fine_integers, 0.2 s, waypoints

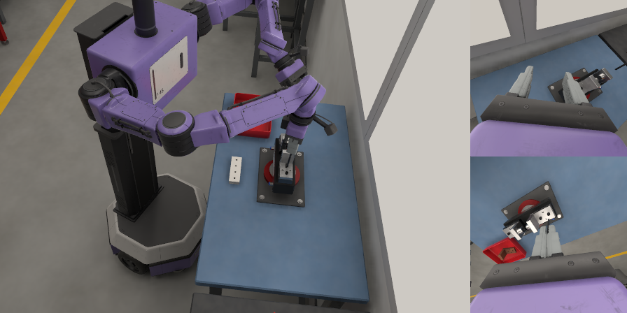R 583 -44 1100, 0 0 -100, 13 -99 0, 4. L 532 204 1085, 80 -18 -58, -21 -98 0, 60. Base. Camera 761 -841 1980, -26 59 -76, 87 48 7
58298,-4374,109982,-31323,-2041,5,437,53246,20446,108516,26867,-2875,13926,5985,0,0,0

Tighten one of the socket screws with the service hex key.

58429,-4498,109863,-26547,-16766,4,44,53231,20424,108511,26871,-2878,13925,5985,2,1,1
